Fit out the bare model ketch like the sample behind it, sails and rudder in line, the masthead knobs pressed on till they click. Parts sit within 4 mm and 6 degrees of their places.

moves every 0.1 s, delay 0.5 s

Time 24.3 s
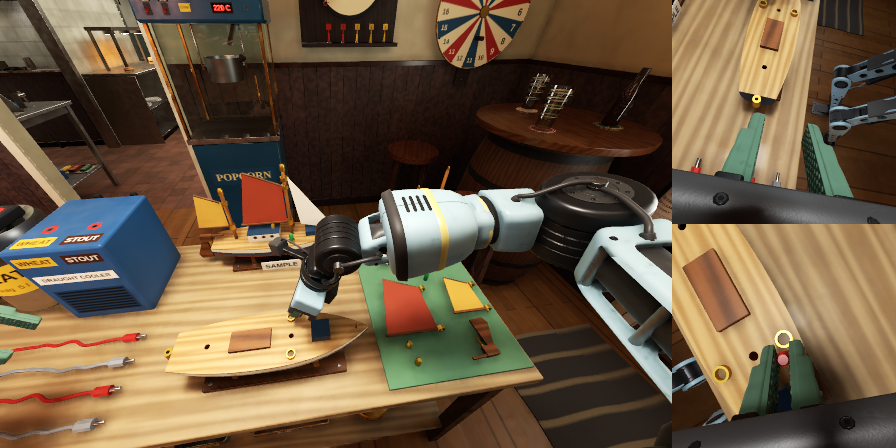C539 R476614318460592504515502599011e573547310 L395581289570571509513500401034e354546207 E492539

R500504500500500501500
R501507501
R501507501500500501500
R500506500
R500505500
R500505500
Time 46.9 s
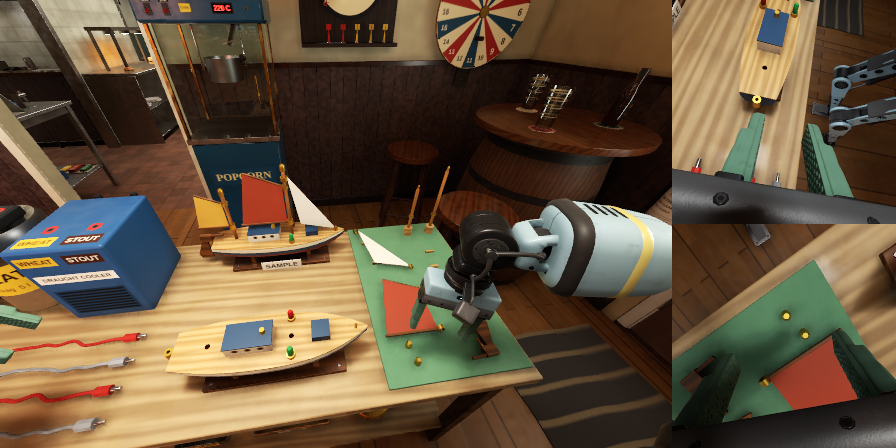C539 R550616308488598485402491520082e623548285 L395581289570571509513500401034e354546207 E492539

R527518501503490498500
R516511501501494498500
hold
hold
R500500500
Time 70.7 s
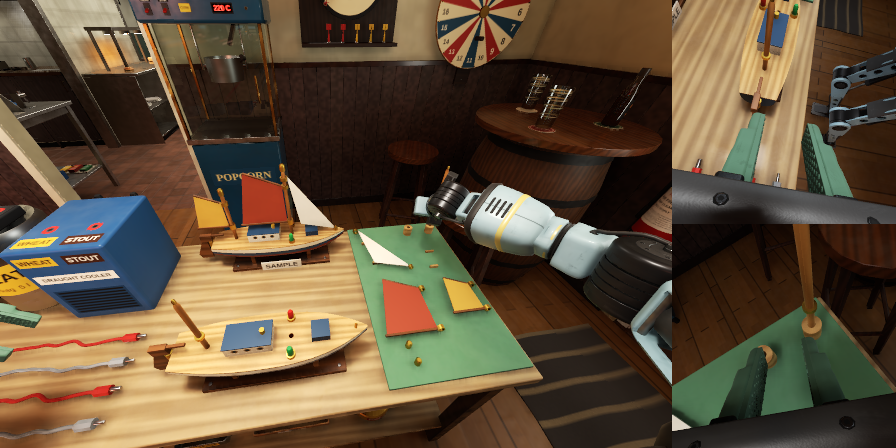C539 R572616406515571569597503475032e600564300 L395580290570571509513500401034e354546208 E492539

R500500500
hold
hold
hold
R500501500
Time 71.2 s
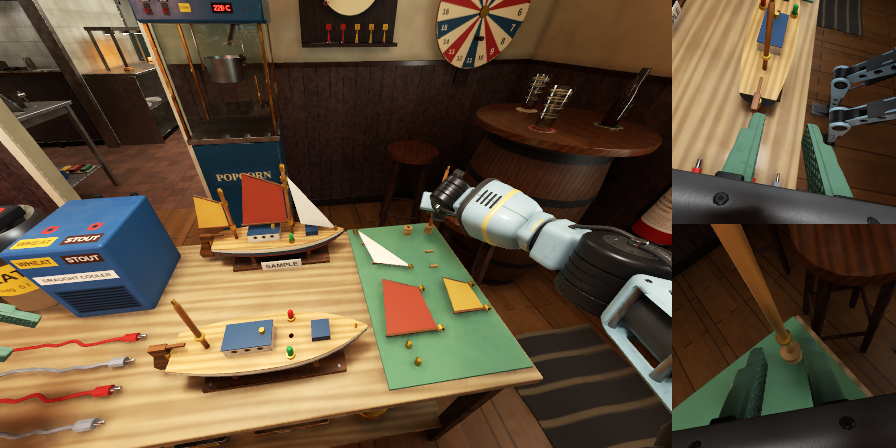C539 R579618411523572566594501467032e592565303 L395580290570571509513500401034e354546208 E492539

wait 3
R502501506
R504502512
R504503515
R505504515
R504503511
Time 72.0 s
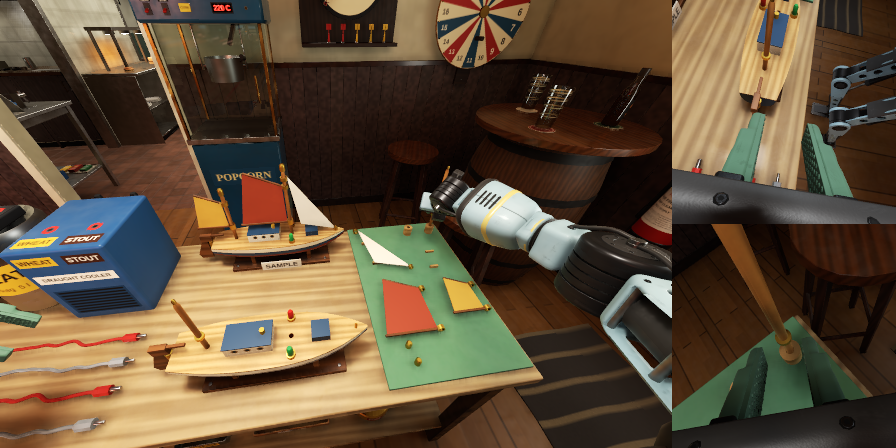C539 R579618411523572566594501466032e592565303 L395580290570571509513500401034e354546208 E492539

R502501507501500500495
R501500504
R501500502
hold
hold
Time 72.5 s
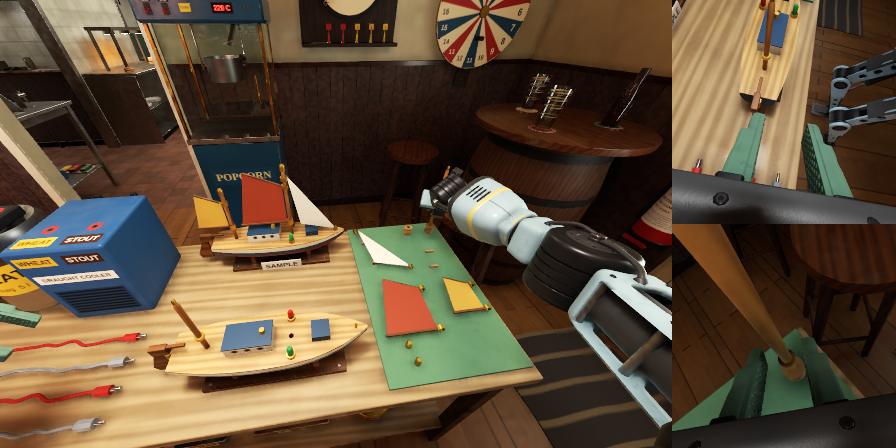C539 R582620418523572566594501466032e582565306 L395580290570571509513500401034e354546208 E492539

R500500500500500500495
hold
R500500500500500500495
hold
R500500500500500500495
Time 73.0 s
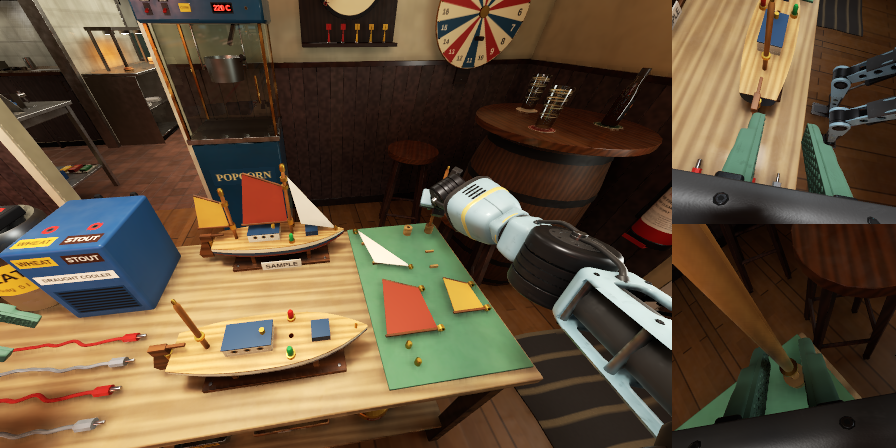C539 R582620419523571567594501466027e577565308 L395580290570571509513500401034e354546208 E492539

hold
R500500500500500500497
hold
R500500500500500500497
hold
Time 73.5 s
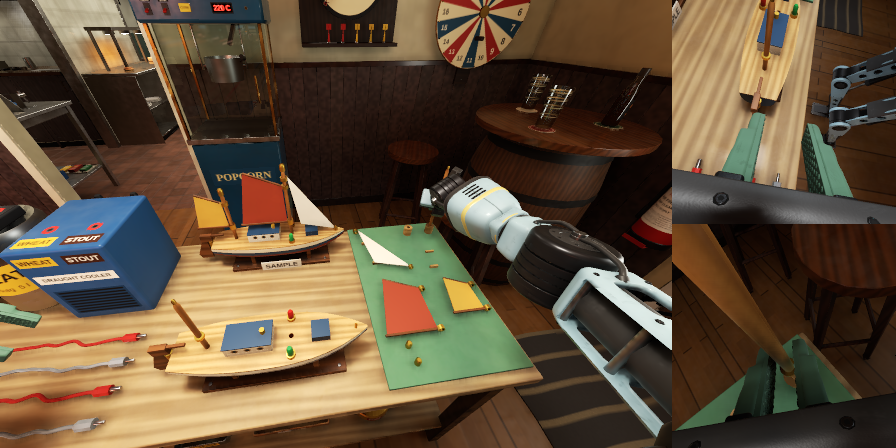C539 R582620419523571567594501466012e577565308 L395580290570571509513500401034e354546208 E492539

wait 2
R500490500
R500480500
R499472499
R495471495500499500500
R487471489500497500500
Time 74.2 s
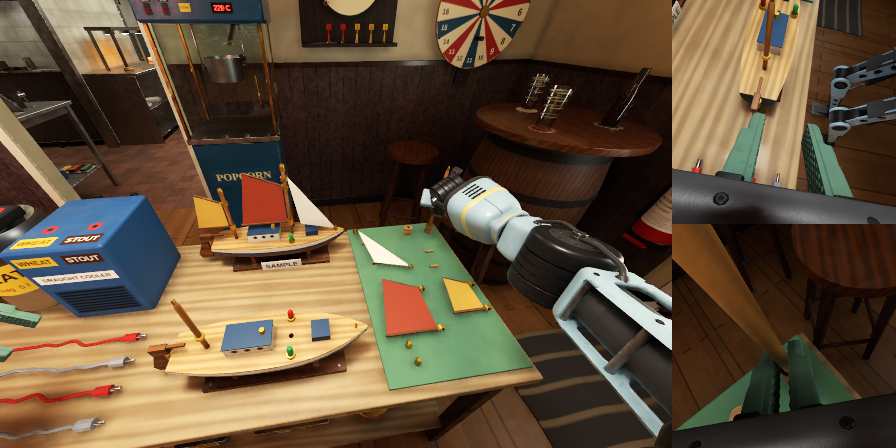C539 R582620419523571567594501466009e577565308 L395580290570571509513500401034e354546208 E492539

R480475480500496500500
R474474474500495500500
R469471470500494500500
R466469468500493500500e523485491
R465469467499493500500
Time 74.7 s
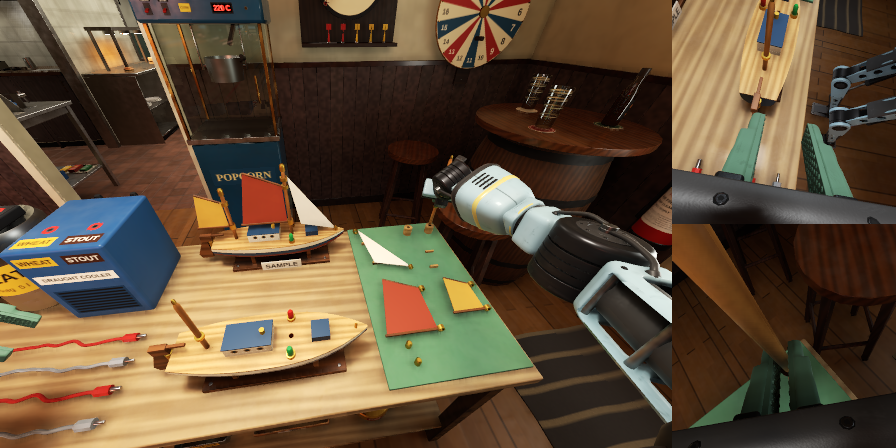C539 R581609419522571567594501467009e584561307 L395580290570571509513500401034e354546208 E492539

R464472466499493500500
R463475465499493500500
R462479464500492500500
R461482463500492501500
R460486462499492501500e499492501
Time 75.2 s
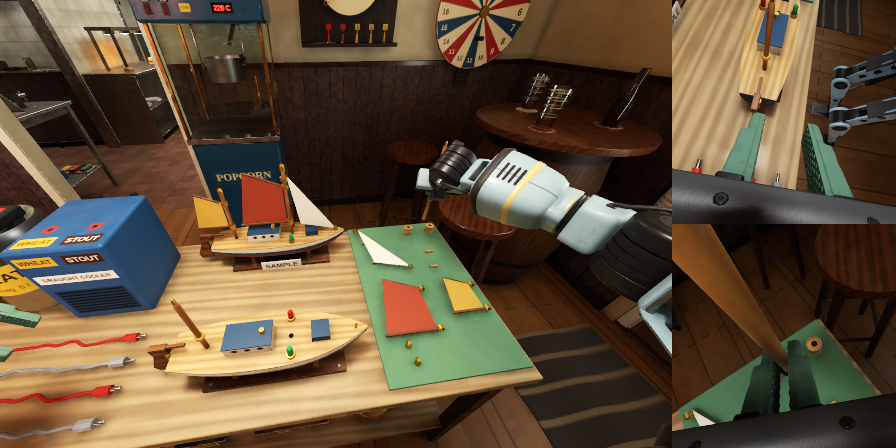C539 R567594404516571569597501477009e600554302 L395580290570571509513500401034e354546208 E492539

R459489461499492500500e497492502
R458494461500492500500
R458497460500492500500
R459500460499492500500
R458502460499492500500
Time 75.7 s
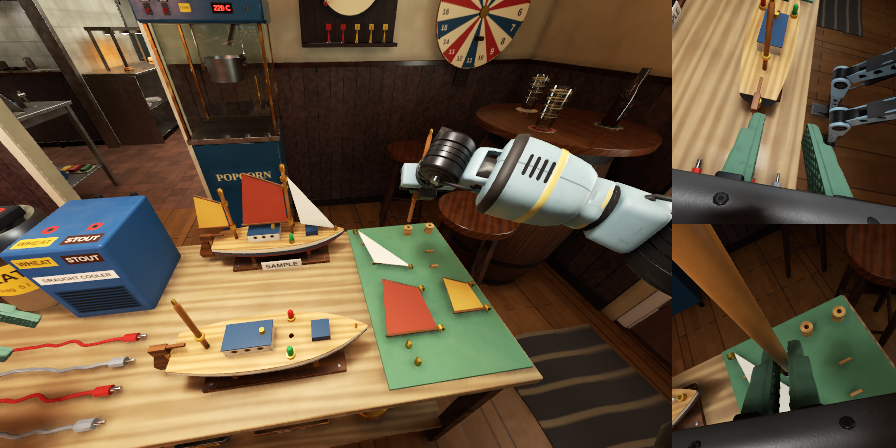C539 R548582385506571570600501490009e605550299 L395580290570571509513500401034e354546208 E492539

R459504461500492500500e481500509
R459506461500492500500e478500510
R460509461500492500500e476502510
R460511461499492500500
R460512461500492500500
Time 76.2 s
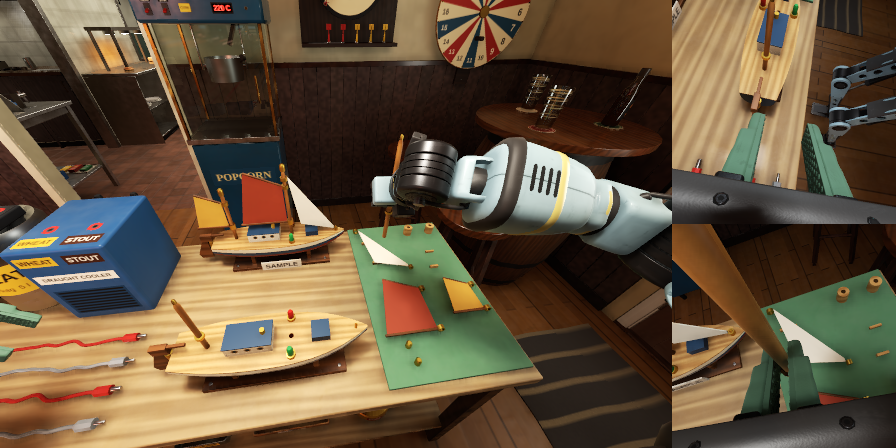C539 R526578363496571570600500505009e601548302 L395580290570571509513500401034e354546208 E492539

R460515461500492500500
R461517462500492500500
R462519462499492500500e462510505
R463520463499493500500e463510504
R465519465500493500500e463511502
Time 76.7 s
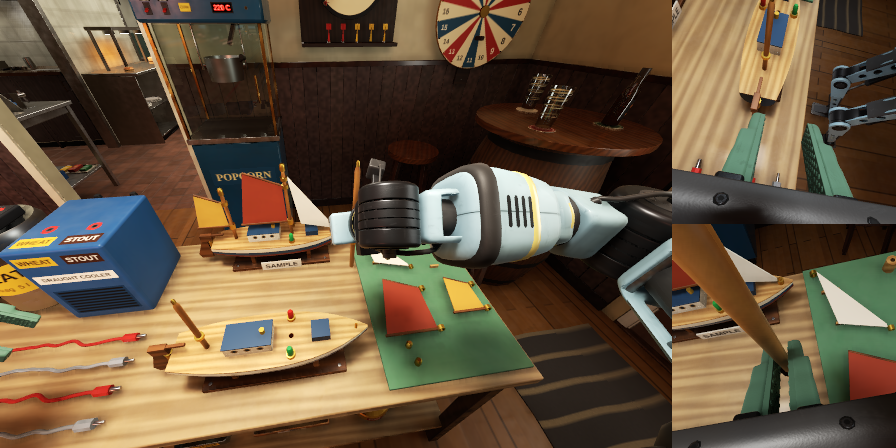C539 R504582341486571569598500520009e589549307 L395580290570571509513500401034e354546208 E492539

R472515472500494500500e470510500
R481511481500496501500
R490506490
hold
hold
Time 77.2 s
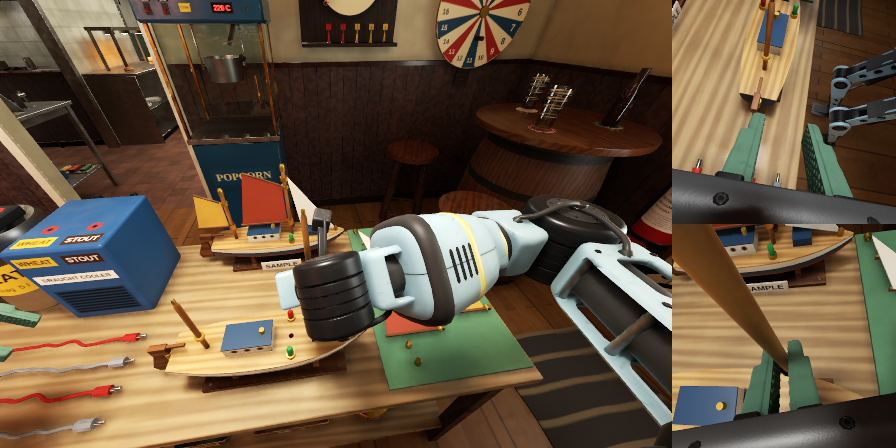C539 R484591321477572566594500533009e569555310 L395580290570571509513500401034e354546208 E492539

hold
hold
hold
hold
R500499500
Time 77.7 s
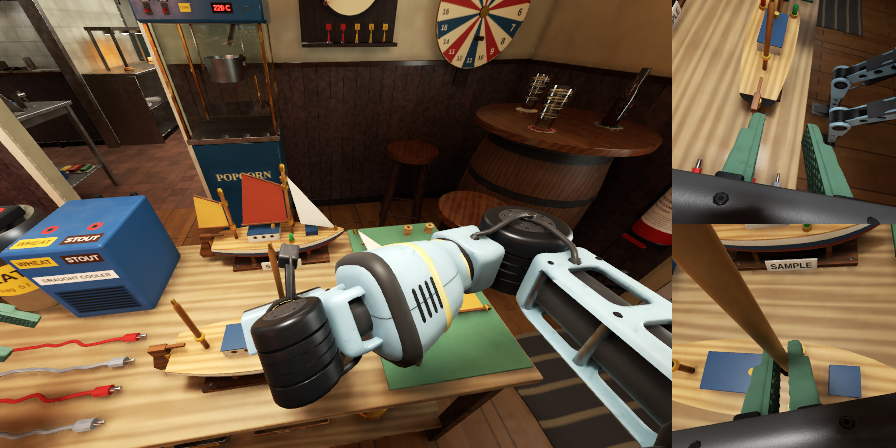C539 R475596312472571564592501539009e559559310 L395580290570571509513500401034e354546208 E492539

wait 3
R500504500
R500509500500500499500
R500510500
R500507500
R500504500
hold
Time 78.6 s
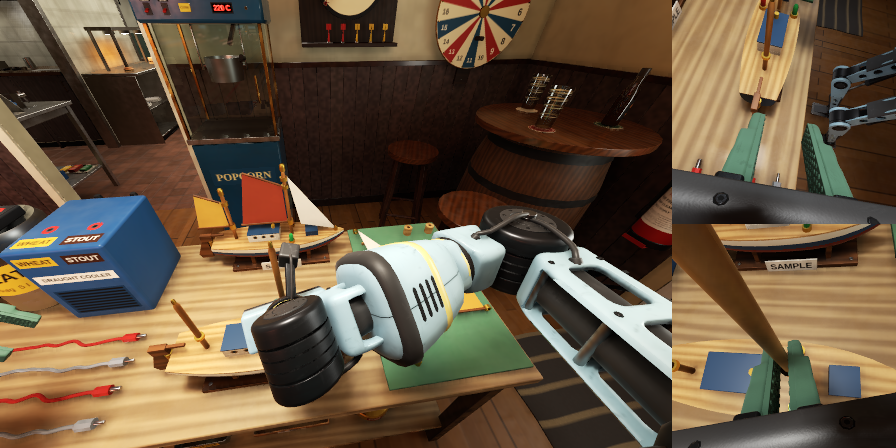C539 R475596312472571564592501539009e560559310 L395580290570571509513500401034e354546208 E492539

hold
hold
R500507500
R500514500
R500517500
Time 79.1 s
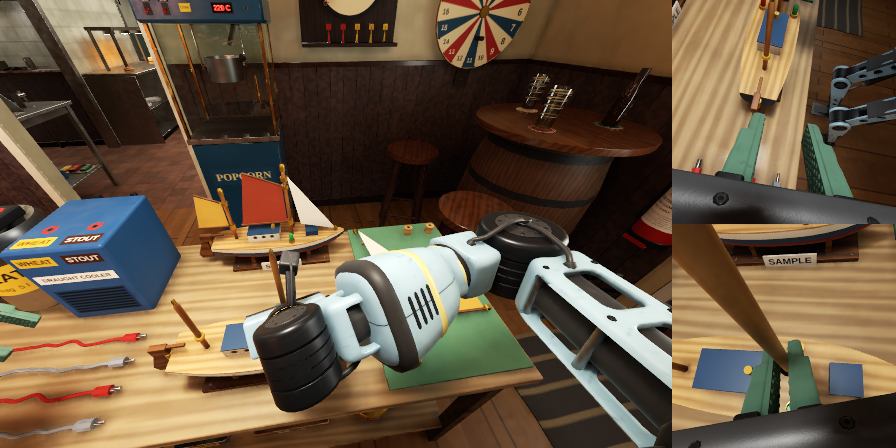C539 R475600312473572564592500539009e559561310 L395580290570571509513500401034e354546208 E492539

R500515500
R500511500
R500507500500500500513
hold
hold
hold
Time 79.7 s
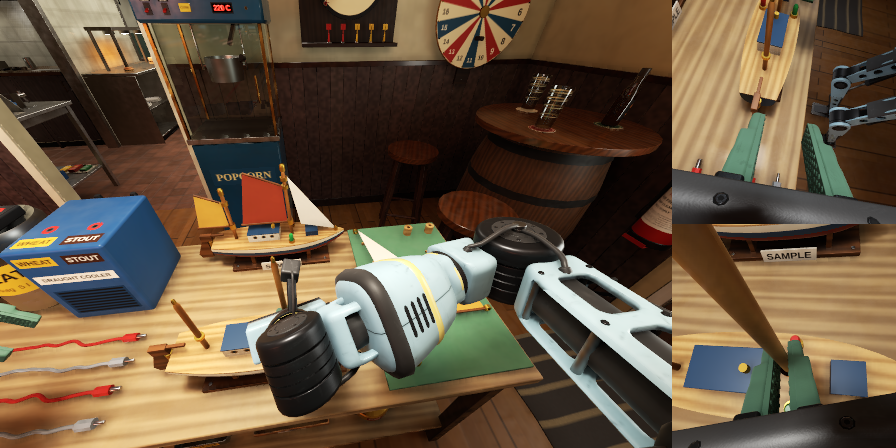C539 R475605312473572564592500539009e559563309 L395580290570571509513500401034e354546208 E492539

R501499499
R504497491e500496501
R508495483500499500500e500488502
R516497480499496498500e508481504
R526500485497493496500e522483503
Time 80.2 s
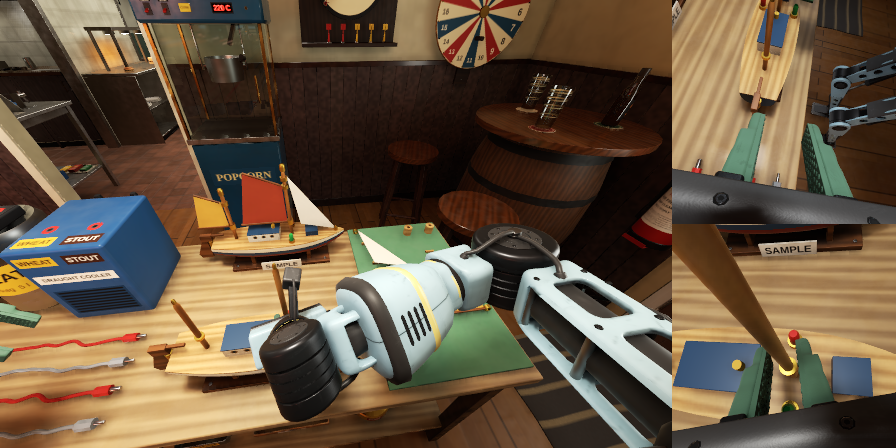C539 R475608312473572564592500539022e560565309 L395580290570571509513500401034e354546208 E492539

R537507497495487492500e547486501
R546512508493481489500e565483495
R551514512492478487500e573486487
R552515512492477487500
R551515513492477487500
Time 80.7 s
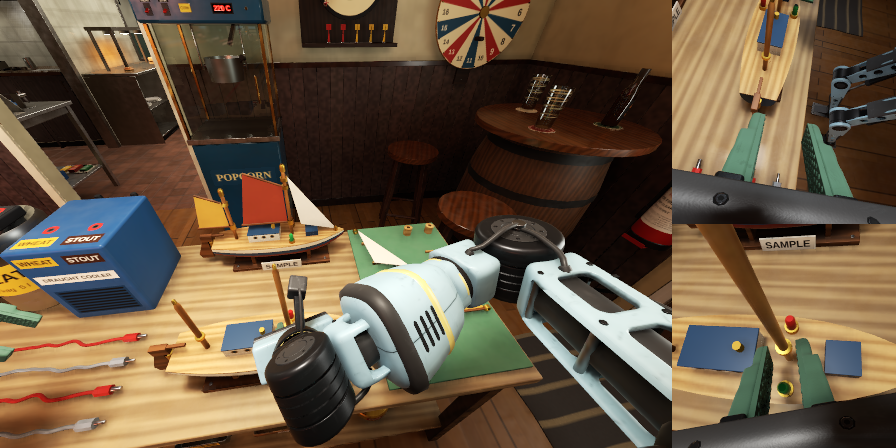C539 R479607306472572563591499542022e561561310 L395581290570571509513500401034e354546208 E492539

R552515513492478487500
R552515513492478487500e543483475
R552516513492478487500e534484477
R552517513493478487500e528489479
R552519513493477487500e520494483
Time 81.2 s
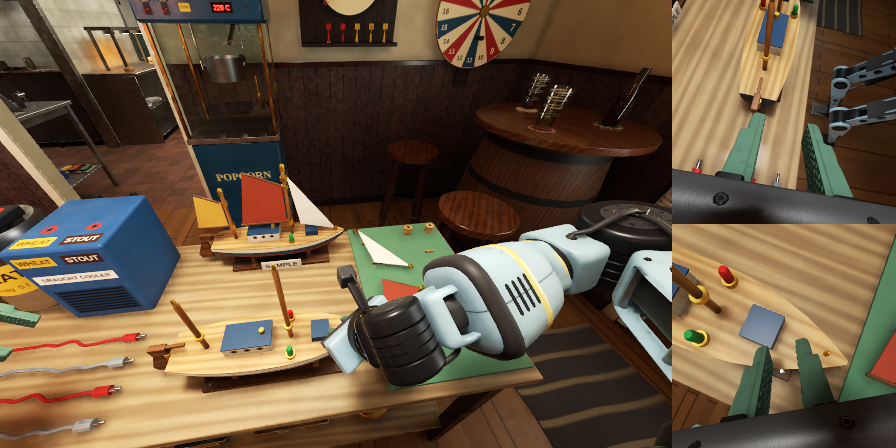C539 R502612308469584544571490570022e593553305 L395580290570571509513500401034e354546207 E492539

R552522512493478487500
R551522512493478487500
R549523512493479488500
R545522511493481489500
R535518509495485491500e499500501
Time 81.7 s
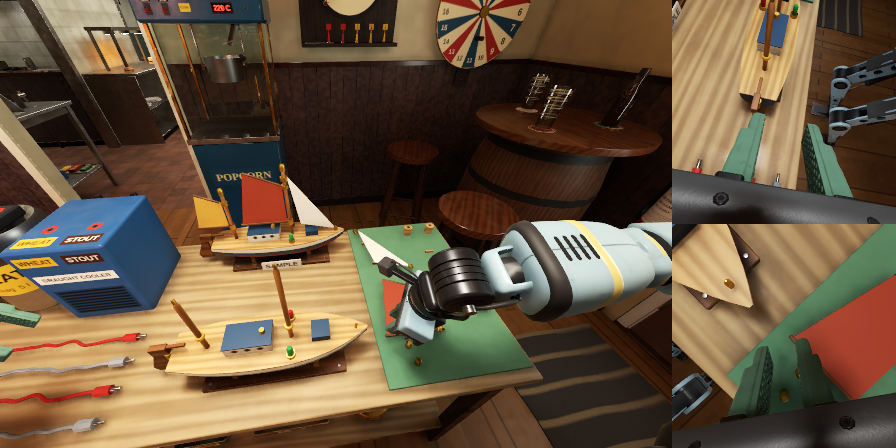C539 R530621315476595519535490593022e616546292 L395580290570571509513500401034e354546208 E492539

R523512506497490494500
R511505503499495497500
R504502501
hold
hold
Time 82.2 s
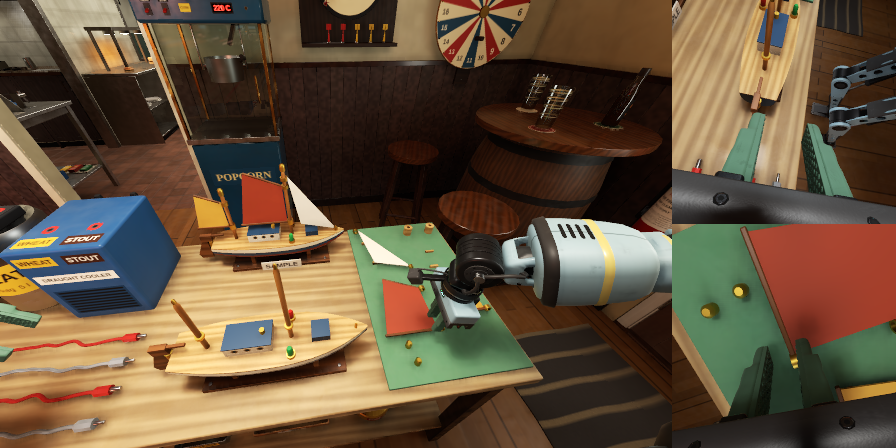C539 R556632322493600501496499600022e621547287 L395580290570571509513500401034e354546208 E492539

R499506500
R499513500500501500500
R499516500
R500514500
R500511499
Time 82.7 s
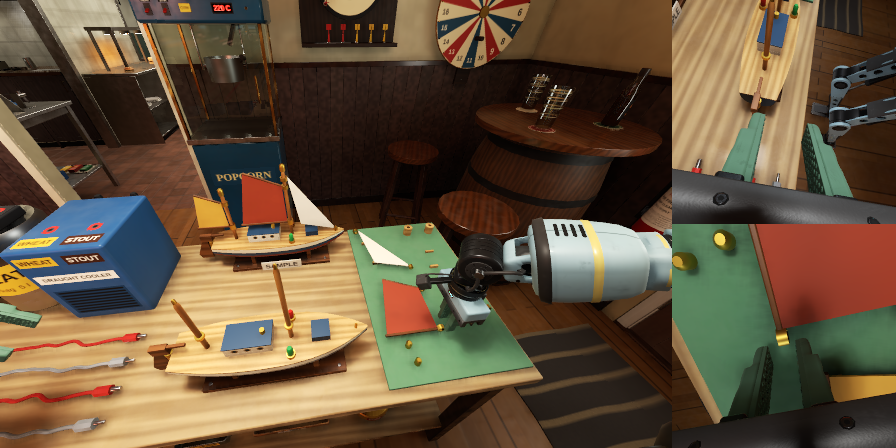C539 R563636324499600498486502599022e621546287 L395580290570571509513500401034e354546208 E492539

R500507500501500500493
R500504500
R500502500500500500494
hold
R500500500500500500497
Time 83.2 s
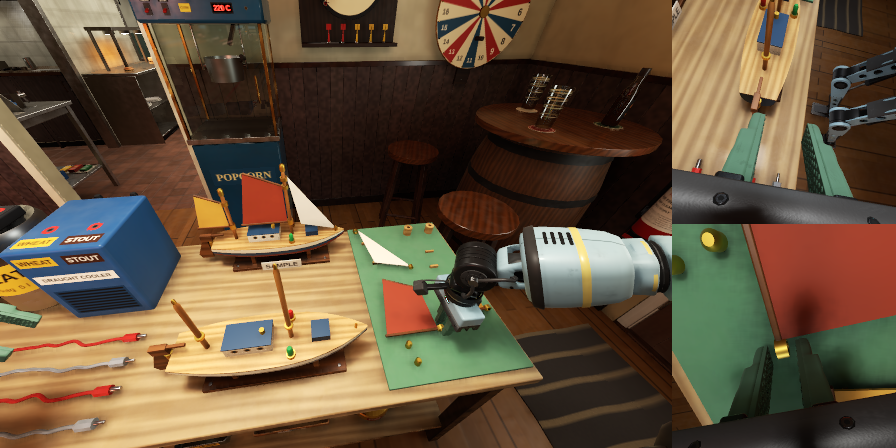C539 R562642324499600497487502599022e619549288 L395581290570571509513500401034e354546208 E492539

hold
hold
R500491500500500500497 L510498503505503499500
R499480500 L521497508511507498500
R495473498501498500500 L534495513518512496500
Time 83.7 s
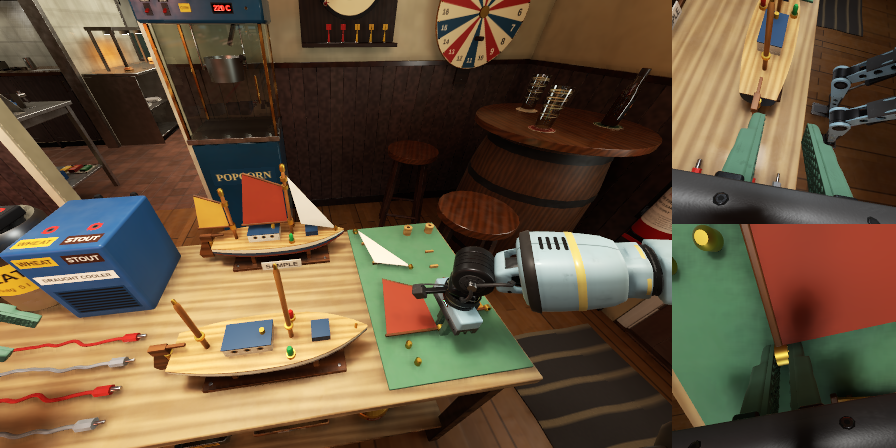C539 R562644324499600498487502599010e619550289 L395580290570571509513500401034e354546208 E492539

R489470496503495501500 L543493516523515495495
R481465494505492502500e503484497 L549492517526517494500
R475460491507490503500e501481498 L551492517527518494500
R471456489507488503500 L551493518528518494495
R470455489507488503500 L550492517527517494500e503502529
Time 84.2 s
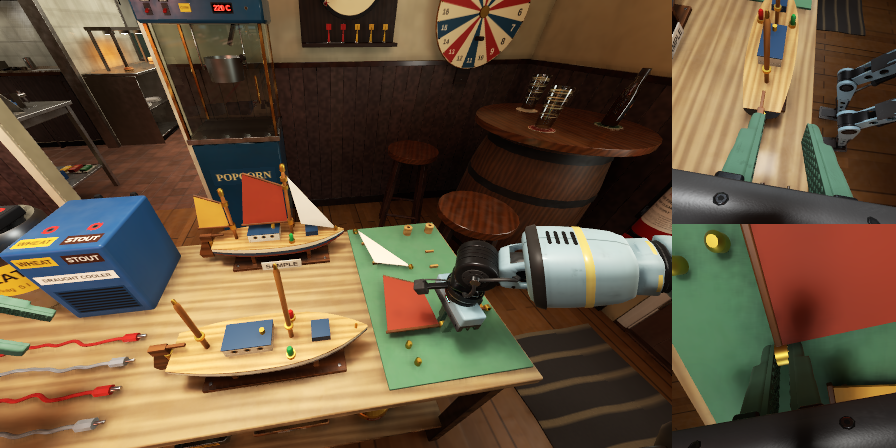C539 R562638323499600498487501599010e620549288 L401580292572568511506510401034e354546208 E492539

R469455489508487504500 L544493515523515494500
R470456489508487504500 L537493513520513495500
R470456489508488504500 L535495511519512495500
R470456489507488503500 L536494511520513495500
R471457489507488503500e488477504 L542494513523515495500
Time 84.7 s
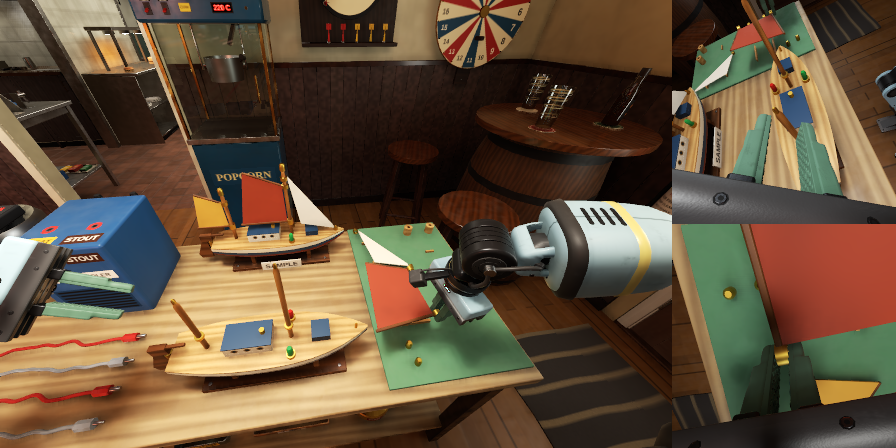C539 R550617319494599509470490595010e622540286 L428575301584552515479557420024e354548218 E492539

R473460490507489503500e488477503 L548493516526516495500
R479469492505491503500e493483501 L551492516527517494500
R486480495503494502500 L550492515527518494500
R493490498 L548493514526517494500
L544495513524515495500e531515539
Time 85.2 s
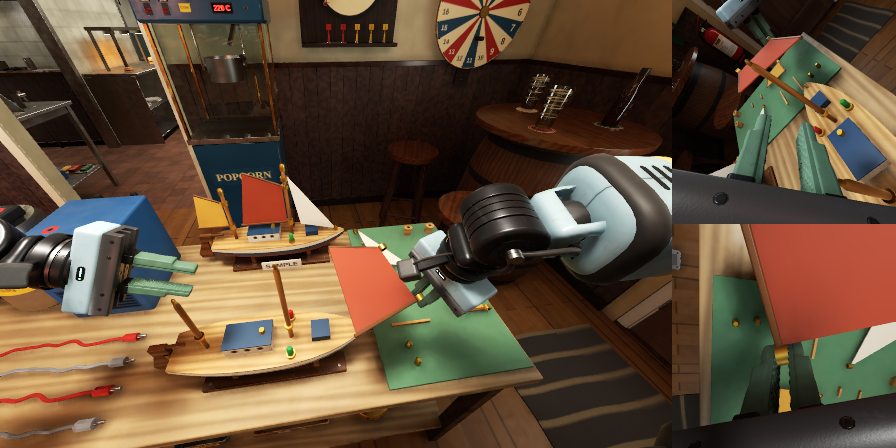C539 R534594313485597521450474583010e619531287 L449572308592539510470584455024e358552234 E492539

L533495510519512496500e525509529
L522496506513508497500e518506519
L510499503
L503499501502501499500
hold
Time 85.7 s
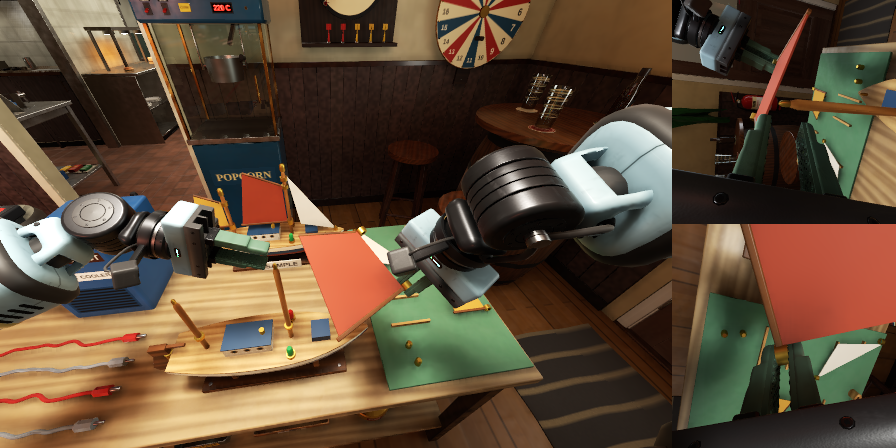C539 R526582310479594526442467574010e614522288 L475568315596526496474596509024e370561258 E492539

hold
L508503500
L517505499
L523506498
L523506498
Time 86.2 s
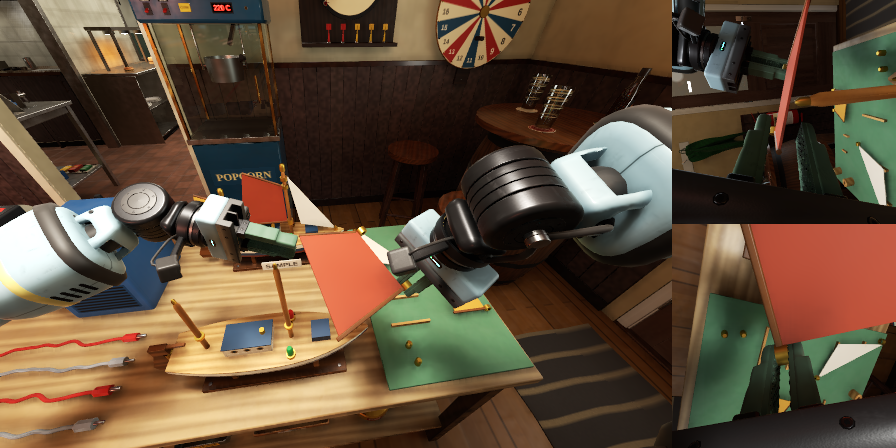C539 R526582310479594526442467575010e614523288 L484567318597524490480594528024e379564267 E492539

L518505499
L511503499499500500493
L505501499
L502501500500500500493
L501500500
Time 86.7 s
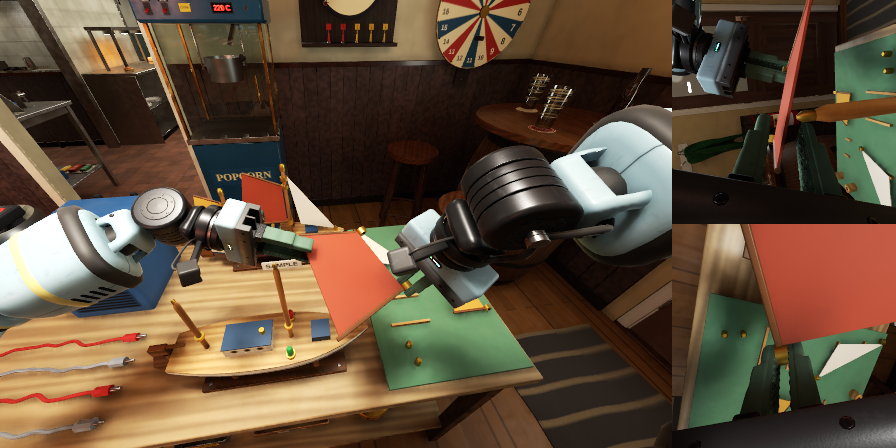C539 R526582310479594526442467575010e614523288 L491569317597524490480594527024e381565269 E492539

L500500500500500500497
hold
L499500500500500500497
L500500500
hold
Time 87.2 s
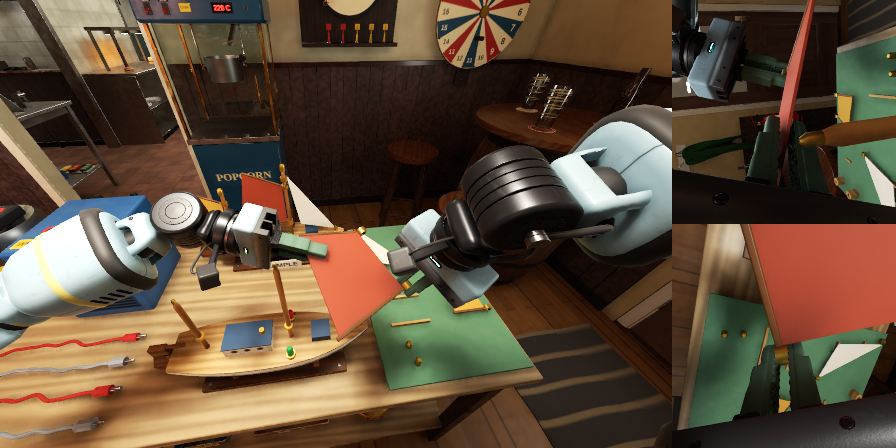C539 R526582310479594526442467575010e614523288 L495570317597524489480594527010e384567272 E492539

hold
R500500500501500500513
L500500500500500500504
hold
hold
R501494498
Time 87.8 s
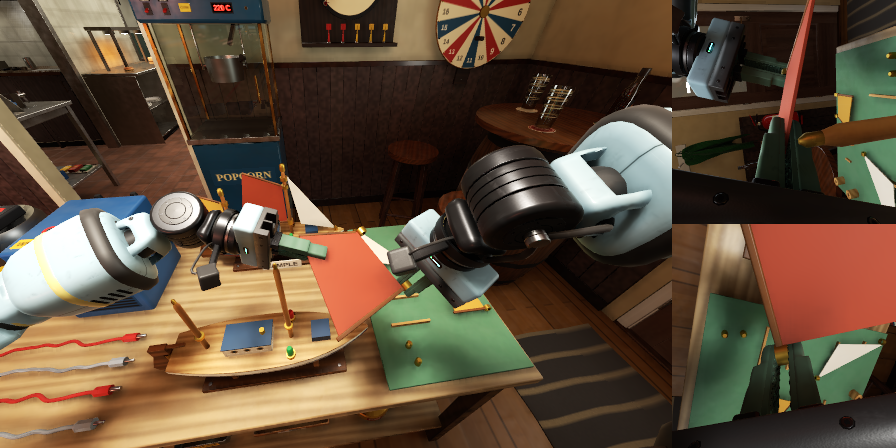C539 R526582310479594525442467575010e614523288 L495570317597524489480594527002e384567272 E492539

R503485496
R511485497499501500500
R523497503497504499500
R534512510496507498500 L499495499501501500500e498493500
R540525515495508498500 L496485499504502501500e497487501
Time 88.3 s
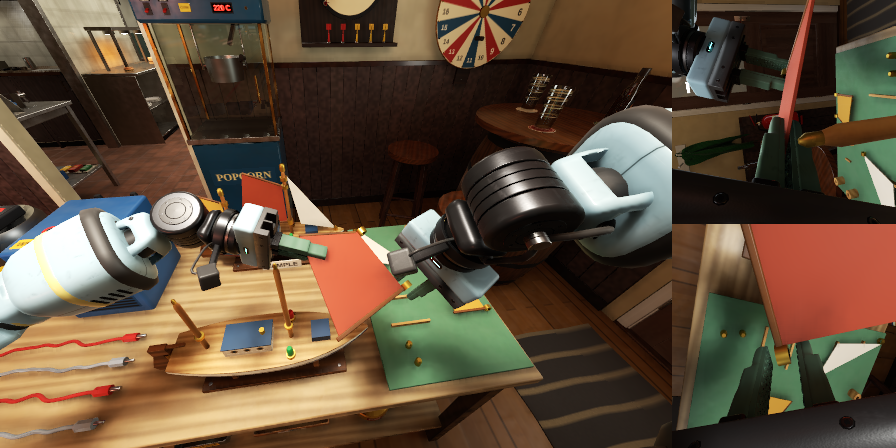C539 R526582310479594526442466574023e614523288 L495570317597524489480594527002e384566272 E492539

R542532518494509498500 L492472498507503503500
R543534518494509497500 L488462496510504505500
R543533518494509497500e515518485 L486453496512504505500
R543534518495509497500e512514486 L485450496513505505500
R542534518495509497500 L484450495514506506500
